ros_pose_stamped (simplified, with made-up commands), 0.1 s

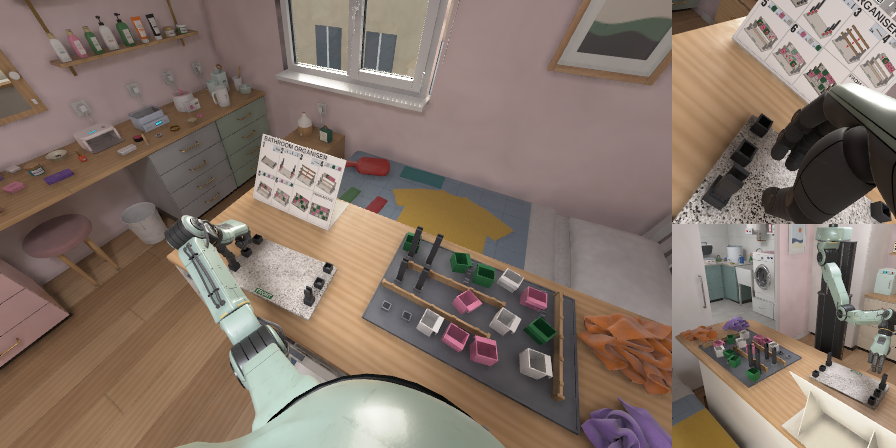R 501 539 132, 2 3 -100, 100 -4 2, 30, tips 19 31 148, 30 81 150, 8 80 150, -13 48 79. Base. Camera 104 29 844, 64 24 -73, 35 -94 0
pose: {position: {x: 0.5015, y: 0.5388, z: 0.1316}, orientation: {x: -0.722, y: -0.692, z: -0.016, w: 0.003}}
gripper: {position: 0.0299}
thumb: {thumb_x: 0.0195, thumb_y: 0.0314, thumb_z: 0.1485}
index: {index_x: 0.0304, index_y: 0.0805, index_z: 0.1495}
middle: {middle_x: 0.0080, middle_y: 0.0802, middle_z: 0.1500}
ring: {ring_x: -0.0133, ring_y: 0.0484, ring_z: 0.0794}
base: {forward: 0.0000, left: 0.0000, turn_left: 0.000}

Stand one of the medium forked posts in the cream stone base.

pose: {position: {x: 0.5142, y: 0.4850, z: 0.1384}, orientation: {x: -0.726, y: -0.688, z: -0.010, w: 0.005}}
thumb: {thumb_x: 0.0197, thumb_y: 0.0306, thumb_z: 0.1485}
index: {index_x: 0.0304, index_y: 0.0806, index_z: 0.1495}
middle: {middle_x: 0.0080, middle_y: 0.0812, middle_z: 0.1500}
ring: {ring_x: -0.0133, ring_y: 0.0484, ring_z: 0.0795}
